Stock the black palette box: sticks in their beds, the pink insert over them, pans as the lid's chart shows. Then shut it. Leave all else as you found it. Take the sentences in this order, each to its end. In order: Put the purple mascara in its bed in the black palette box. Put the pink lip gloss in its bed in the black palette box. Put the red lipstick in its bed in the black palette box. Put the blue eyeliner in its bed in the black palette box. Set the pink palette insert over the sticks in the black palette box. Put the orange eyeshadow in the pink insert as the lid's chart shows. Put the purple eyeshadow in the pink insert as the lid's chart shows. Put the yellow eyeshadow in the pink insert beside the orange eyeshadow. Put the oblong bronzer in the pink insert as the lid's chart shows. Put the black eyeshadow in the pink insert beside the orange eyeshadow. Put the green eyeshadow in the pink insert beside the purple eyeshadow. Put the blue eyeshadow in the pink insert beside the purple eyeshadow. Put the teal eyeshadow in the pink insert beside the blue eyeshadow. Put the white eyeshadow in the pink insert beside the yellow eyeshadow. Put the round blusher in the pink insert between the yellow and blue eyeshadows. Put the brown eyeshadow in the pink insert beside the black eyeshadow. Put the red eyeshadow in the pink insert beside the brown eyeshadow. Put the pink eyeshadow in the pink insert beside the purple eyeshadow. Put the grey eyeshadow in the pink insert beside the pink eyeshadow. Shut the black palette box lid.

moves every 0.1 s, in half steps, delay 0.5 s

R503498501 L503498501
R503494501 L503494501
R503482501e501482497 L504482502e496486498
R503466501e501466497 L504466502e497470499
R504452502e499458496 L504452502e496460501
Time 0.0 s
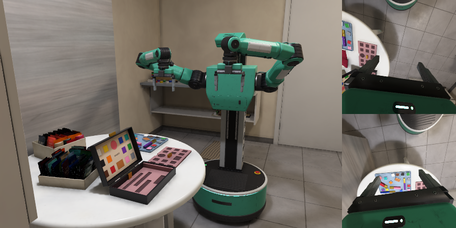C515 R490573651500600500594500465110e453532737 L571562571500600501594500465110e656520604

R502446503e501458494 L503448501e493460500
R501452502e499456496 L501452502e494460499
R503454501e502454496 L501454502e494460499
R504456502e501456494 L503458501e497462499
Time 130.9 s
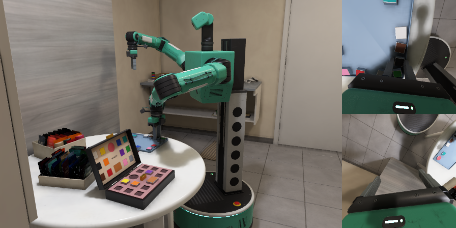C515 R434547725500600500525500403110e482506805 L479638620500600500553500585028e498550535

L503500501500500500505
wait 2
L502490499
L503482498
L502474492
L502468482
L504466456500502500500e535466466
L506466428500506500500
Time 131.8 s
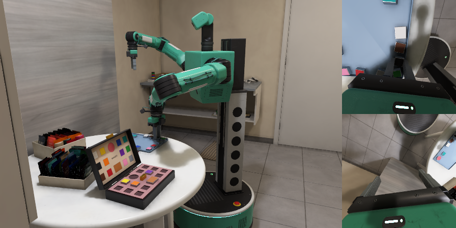C515 R434547725500600500525500403110e482506805 L479638620500600500553500585025e497550536

L506466409500514500500
L506466399500522500500
L504466396498528501500
L504468396497530499500e597476453
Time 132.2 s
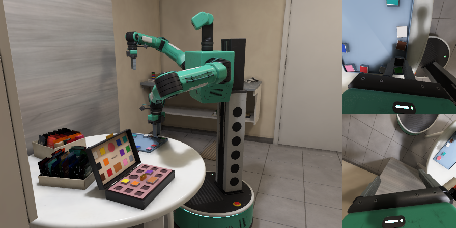C515 R434547725500600500525500403110e482506805 L479633619500600500553500585025e499547533

L502472397499532498500e593480463
L501472395500532500500e595486469
L500474393498532501500e591494474
L499478392498534501500e581496481
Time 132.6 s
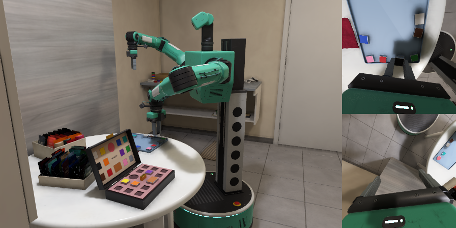C515 R434546725500600500525500403110e482506805 L480626600500600501562499579025e517540521

L497480393499534498500e575504485
L496482394497534499500e565504489
L493486394498534501500e556510493
L491486395498532501500e539502497
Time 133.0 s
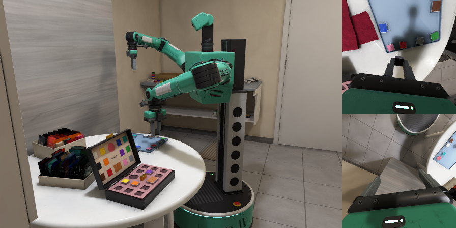C515 R434547725500600500525500403110e482506805 L480620578500600501578499562025e539535511

L493494394499532498500e532502497
L490494393499534498500
L487496395498534501500
L486498394498534501500
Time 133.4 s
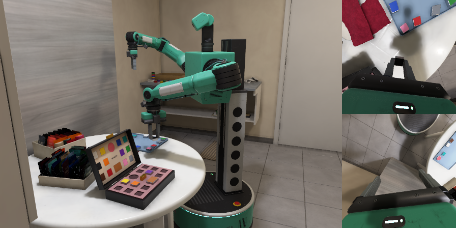C515 R434547725500600500525500403110e482506805 L480616554500600500591499541025e556536508

L484502395498532501500
L482506396498532501500
L481508397498534501500
L479512395499534498500e461494503
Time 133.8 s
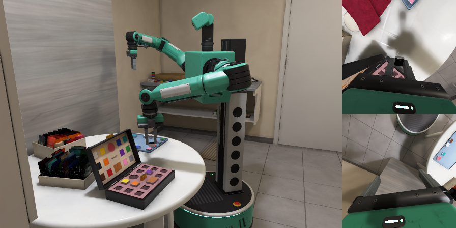C515 R434546725500600500525500403110e482506805 L478614531501600501599499517025e565537507

L477516399497532499500e452494504
L474516402498532501500e446500506
L474520402498528501500e435506508
L473524404498522501500
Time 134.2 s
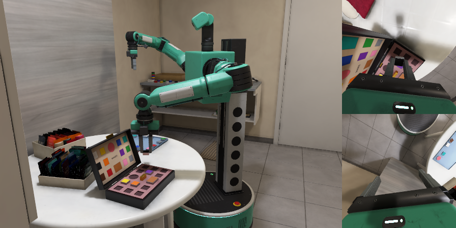C515 R434546725500600500525500403110e482506805 L474615507500600501600500493025e565538507

L476524419498514501500
L480522439498508501500
L487518463
L493514483
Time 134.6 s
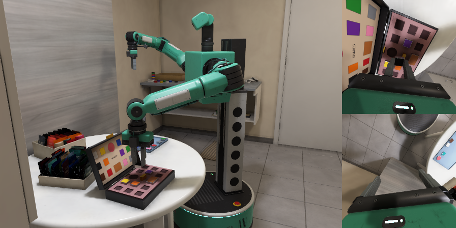C515 R434547725500600500525500403110e482506805 L469618485500600501595500469025e555538508

L497510495
L501506502
L501502502
L501498502
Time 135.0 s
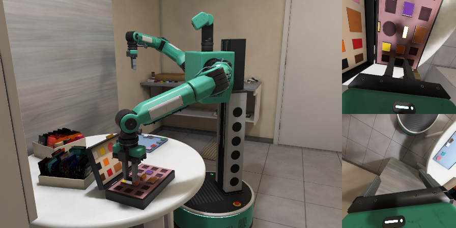C515 R434546725500600500525500403110e482506805 L464624466500600501591500458025e542541510

hold
hold
hold
hold
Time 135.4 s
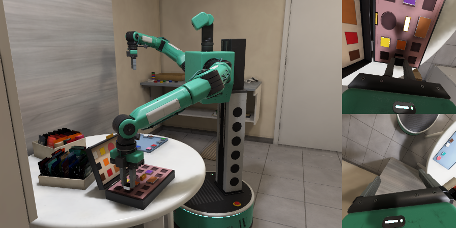C515 R434546725500600500525500403110e482506805 L463627464500600500590500457025e538543511

hold
L501496504
hold
hold
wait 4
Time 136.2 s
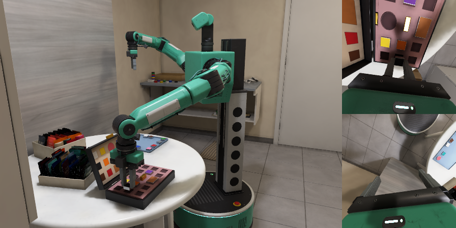C515 R434546725500600500525500403110e482506805 L463627464500600500591500457025e538543511

L501508502
L501516502
L501516502500502500500
L502510503
L502504503
L501504502
hold
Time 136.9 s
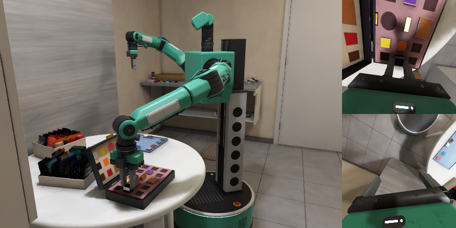C515 R434546725500600500525500403110e482506805 L463628464500600500591500458025e538543511

hold
hold
hold
hold
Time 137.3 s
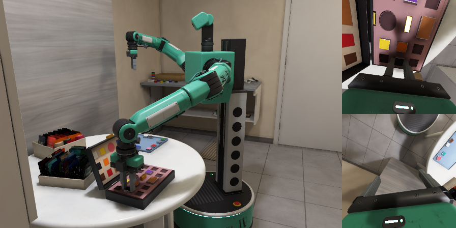C515 R434546725500600500525500403110e482506805 L463631464500600500590500457025e537545512

L501500502500500500510
L501500502500500500507
L501498502
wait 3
L501488502
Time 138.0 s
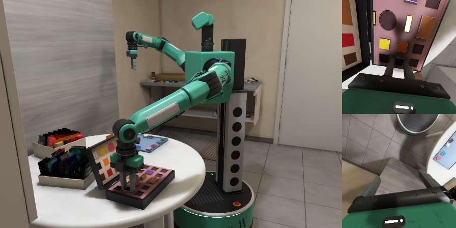C515 R434546725500600500525500403110e482506805 L463631464500600501590500457035e537545512

L502480503
L505472511
L509468520
L517468546
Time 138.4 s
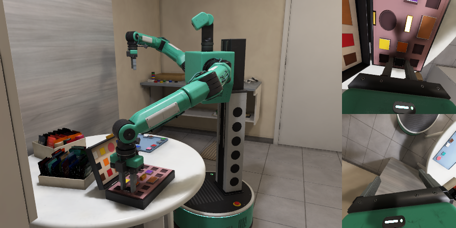C515 R434546725500600500525500403110e482506805 L463631464500600501590500457032e537545512

L524472574500498500504
L529474592
L531476602500496500500
L529478606500494500500e552490494
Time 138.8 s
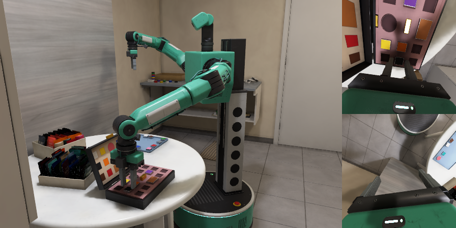C515 R434546725500600500525500403110e482506805 L463627466500600500590500457032e539543511

L527480607500494500500e544490497
L528484609502494499500e535494498
L528488609502494499500
L526490608502494499500
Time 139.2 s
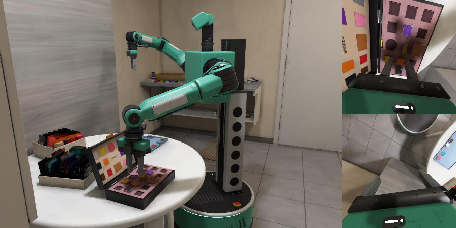C515 R434546725500600500525500403110e482506805 L468621482500600500591500458036e552539508

L524492610502494499500
L522496611502494499500
L522498611503494501500
L521500612501494502500e484494501
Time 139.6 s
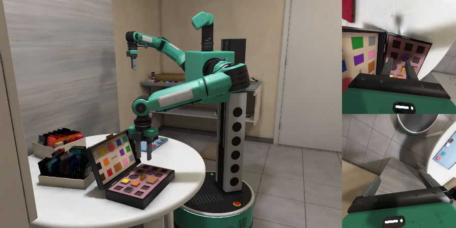C515 R434546725500600500525500403110e482506805 L474618505500600499592500462036e563538507

L519502610500494500500e471490500
L518504609502494499500e456490503
L518508609502494499500
L517510610500494500500
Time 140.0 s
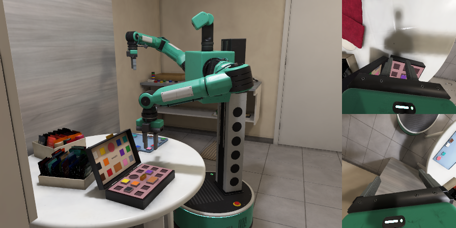C515 R434546725500600500525500403110e482506805 L479617529500600500594500466036e566538507

L515512611501494502500
L514514609503494501500e419498516
L514516609502494499500e407496520
L512516606500494500500e402502526
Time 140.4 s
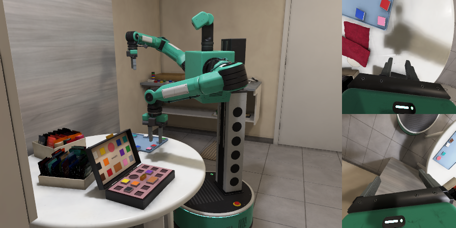C515 R434546725500600500525500403110e482505805 L482618552500600500596500471036e561537507

L513520607501494502500e393508539
L513526607502496499500
L511522604502496499500
L509520591
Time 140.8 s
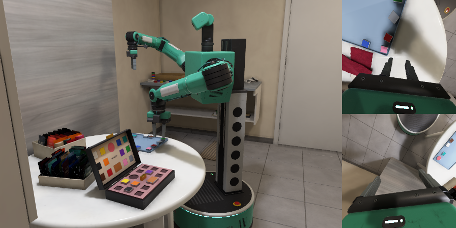C515 R434547725500600500525500403110e482506805 L485621576500600500597500475036e546536510

L508518572
L507512549
L505508528e470504523
L503504515e483498511
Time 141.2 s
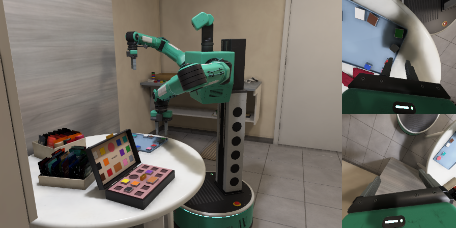C515 R434546725500600500525500403110e482506805 L488626600501600500598499479036e522538518

L503502508
L502500503
hold
hold
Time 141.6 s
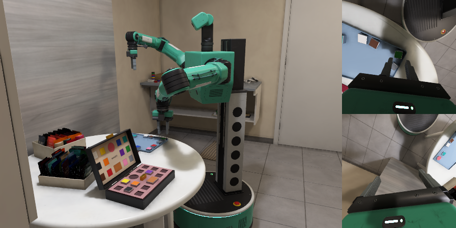C515 R434547725500600500525500403110e482506805 L489629614501600500598499479036e506543528

hold
hold
hold
hold
L503500498
